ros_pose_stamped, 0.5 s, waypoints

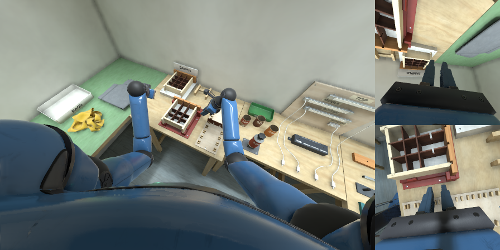R 599 -1 125, 14 45 -88, 95 -30 0, 21. L 610 344 209, 63 15 -76, 0 98 19, 18. Base. Camera 98 12 771, 51 10 -85, 19 -98 0
right_pose: {position: {x: 0.5989, y: -0.0009, z: 0.1253}, orientation: {x: -0.782, y: -0.574, z: -0.196, w: 0.145}}
right_gripper: {position: 0.0208}
left_pose: {position: {x: 0.6100, y: 0.3439, z: 0.2092}, orientation: {x: 0.030, y: 0.939, z: 0.089, w: 0.331}}
left_gripper: {position: 0.0181}
base: {forward: 0.0000, left: 0.0000, turn_left: 0.000}

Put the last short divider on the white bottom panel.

right_pose: {position: {x: 0.5946, y: -0.1030, z: 0.0870}, orientation: {x: -0.780, y: -0.578, z: -0.194, w: 0.141}}
left_pose: {position: {x: 0.6093, y: 0.3443, z: 0.2090}, orientation: {x: 0.029, y: 0.939, z: 0.088, w: 0.331}}
base: {forward: -0.0002, left: 0.0000, turn_left: 0.000}
